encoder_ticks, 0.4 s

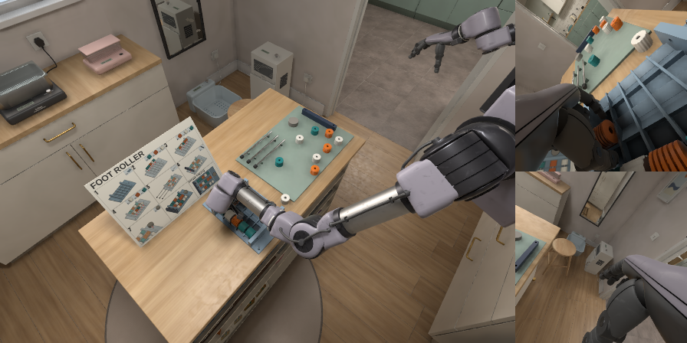R joints -30 114 127 40 -34 81, 487 -386 1201, 0 0 -100, 100 0 0, 96, tips 15 -12 123, 26 105 124, 5 106 125, -16 106 122, -40 102 103. L joints 13 35 65 74 -65 -94, 487 478 885, 24 8 -97, -45 89 -4, 33, tips 15 -13 125, 23 -79 126, 5 -43 72, -11 -41 63, -27 -38 58. Torso joints 781. Base. Camera -32 679 1837, 50 -29 -81, -50 -86 0
1704,3344,3489,2500,1666,2969,96,15,-12,123,26,105,124,5,106,125,-16,106,122,-40,102,103,2199,2452,2784,2889,1312,980,33,15,-13,125,23,-79,126,5,-43,72,-11,-41,63,-27,-38,58,781,0,0,2048

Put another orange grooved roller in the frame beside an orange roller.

1703,3344,3489,2500,1666,2969,96,15,-12,123,26,105,124,5,106,125,-16,106,122,-40,102,103,2181,2463,2832,2888,1308,1016,34,15,-13,125,24,-79,126,5,-43,74,-11,-40,66,-27,-38,59,781,0,0,2048
